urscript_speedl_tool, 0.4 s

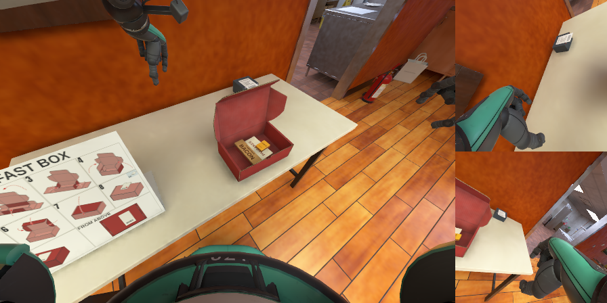R 467 216 287, -2 95 31, -10 -31 95, 32, tips 15 15 125, 15 79 125, 6 44 74, -10 40 66, -22 39 60. L -200 212 459, -19 98 -1, -4 -2 -100, 44, tips 15 -6 124, 15 -87 125, 6 -44 74, -10 -40 66, -22 -40 59. Base. Head 0 48. Camera 1346, 0 79 62, 100 0 0

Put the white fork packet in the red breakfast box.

speedl(in_tool([0.000, 0.000, 0.000, 0.00, 0.00, 0.00]), a=5) # right
rq_move(171) # right
set_thumb([0.000, 0.000, 0.000]) # right
set_index([0.000, 0.000, 0.000]) # right
set_middle([0.000, 0.000, 0.000]) # right
set_ring([0.000, 0.000, 0.000]) # right
set_little([0.000, 0.000, 0.000]) # right
speedl(in_tool([-0.236, -0.009, 0.045, -0.12, -0.01, -0.59]), a=5) # left
rq_move(136) # left
set_thumb([0.000, 0.000, 0.000]) # left
set_index([0.000, 0.000, 0.000]) # left
set_middle([0.000, 0.000, 0.000]) # left
set_ring([0.000, 0.000, 0.000]) # left
set_little([0.000, 0.000, 0.000]) # left
set_base([0.000, 0.000, 0.000])
set_head([0.00, 0.00])
